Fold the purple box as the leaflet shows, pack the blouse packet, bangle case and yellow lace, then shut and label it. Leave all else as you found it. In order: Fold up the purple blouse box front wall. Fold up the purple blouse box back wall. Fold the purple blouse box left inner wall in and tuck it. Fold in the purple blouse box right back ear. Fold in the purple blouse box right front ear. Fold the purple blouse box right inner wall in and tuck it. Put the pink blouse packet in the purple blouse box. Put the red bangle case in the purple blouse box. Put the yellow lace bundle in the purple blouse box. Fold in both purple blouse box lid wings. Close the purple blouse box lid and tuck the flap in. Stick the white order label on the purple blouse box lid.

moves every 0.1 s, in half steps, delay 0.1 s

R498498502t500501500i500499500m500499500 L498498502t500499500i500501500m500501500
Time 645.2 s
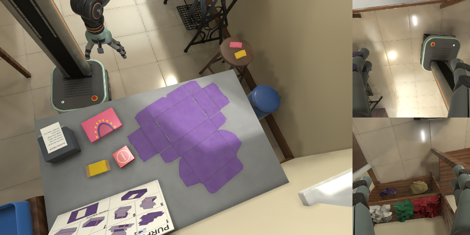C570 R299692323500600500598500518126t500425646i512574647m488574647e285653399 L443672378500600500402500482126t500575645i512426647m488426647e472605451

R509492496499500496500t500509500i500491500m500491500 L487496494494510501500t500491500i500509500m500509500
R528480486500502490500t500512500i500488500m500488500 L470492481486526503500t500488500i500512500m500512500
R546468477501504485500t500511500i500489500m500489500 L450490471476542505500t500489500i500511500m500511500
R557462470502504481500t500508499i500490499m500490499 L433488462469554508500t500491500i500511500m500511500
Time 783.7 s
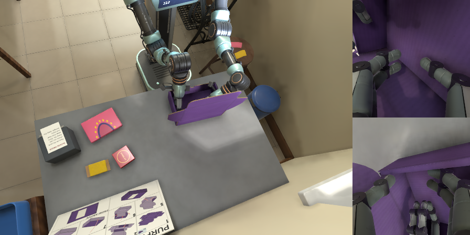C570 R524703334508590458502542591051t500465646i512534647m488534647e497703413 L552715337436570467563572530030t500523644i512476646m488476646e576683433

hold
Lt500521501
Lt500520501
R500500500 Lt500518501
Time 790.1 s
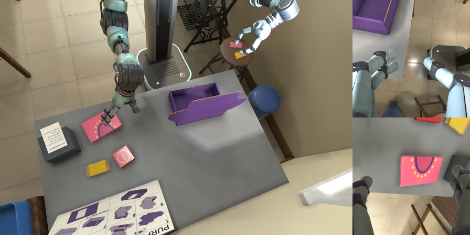C570 R459688319472594480428465440126t500427645i512572646m488572646e453654405 L597679407439574473460500592040t500529646i512472646m488472646e608664493

R458518496487570484500
R458518496489570484500
R460518495489570484500
R462520495489572484500
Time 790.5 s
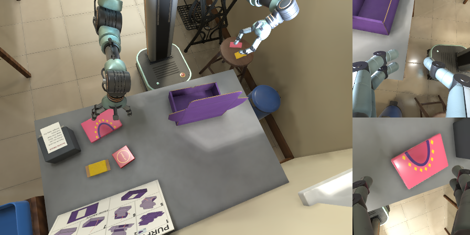C570 R450693318474596486404472489126t500427645i512572646m488572646e447651403 L597679407439575473460500592040t500529646i512472646m488472646e608664493

R462518495489570484500
R462518495489568484500
R462518495489570484500
R466518494489570484500
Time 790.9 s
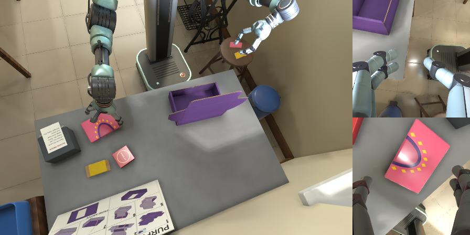C570 R442698316480598491410486542126t500427645i512572646m488572646e442647401 L597679407439575473460500592040t500529646i512472646m488472646e608664493

R466518494491566483500
R473516497491556485500
R479510498494544489500
R488506500497526494500
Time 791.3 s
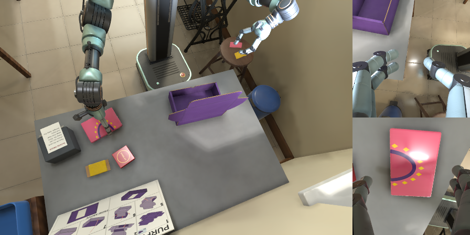C570 R435702315488599492438499579126t500427645i512572646m488572646e438644399 L597679407439575473460500592040t500529646i512472646m488472646e608664493

R496498501
hold
hold
hold
hold
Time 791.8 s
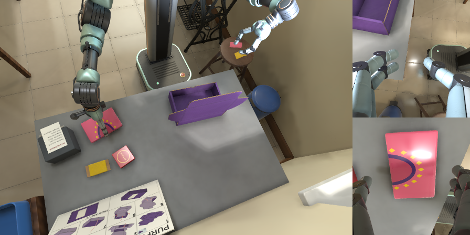C570 R434702315489599492444500583126t500427645i512572646m488572646e438644399 L597679407439575473460500592040t500529646i512472646m488472646e608664493

R499498504
R497496507 L501498506
R498494509
hold
hold
